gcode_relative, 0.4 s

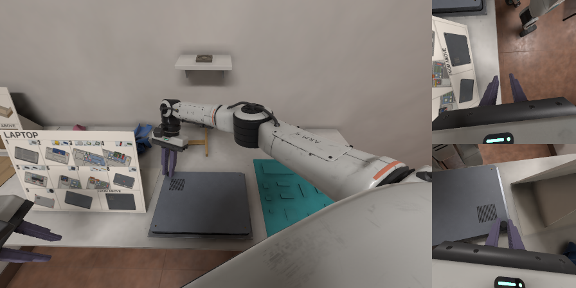R 522 10 849, -32 32 -89, 71 71 0, 20. L 375 327 918, 0 0 -100, -94 33 0, 31. Base. Head -24 47. Camera 143 -32 1370, 62 -28 -73, -41 -91 0

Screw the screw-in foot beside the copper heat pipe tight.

T1 G91 G1 X-0.1 Y0.4 Z-0.9 A0.0 B-0.1 C-15.7 S11.8
T2 G91 G1 X0.0 Y0.0 Z0.0 A0.0 B0.0 C0.0 S31.6
